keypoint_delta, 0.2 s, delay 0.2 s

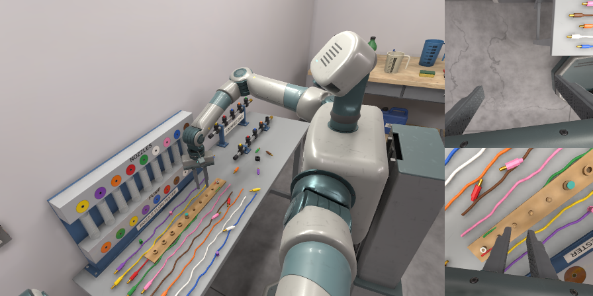R -158 792 857, 0 100 0, -98 0 -18, 28. L -290 616 140, 0 100 0, 40 0 91, 128. Base. Camera 876, -5 57 82, 100 9 0

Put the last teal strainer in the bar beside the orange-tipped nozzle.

R442511400496500508501500493 L500500500 B500500500
